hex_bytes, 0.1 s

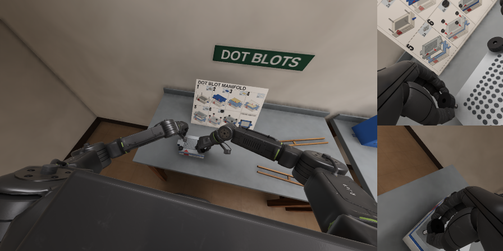R 77 651 266, 1 100 0, -100 1 -4, 17, tips 12 23 105, 20 52 105, 5 52 106, -9 36 47, -18 35 43. L -29 650 375, 0 100 0, -47 0 -88, 17, tips 13 -22 105, 20 -52 105, 6 -50 105, -9 -36 47, -18 -35 43. Base. Camera 748, 0 83 55, 100 0 0

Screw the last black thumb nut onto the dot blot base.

800800800800800800F8A800800800800800800800800800800800800800800800800800800800800800F93800800800800800800800800800800800800800800800800800800
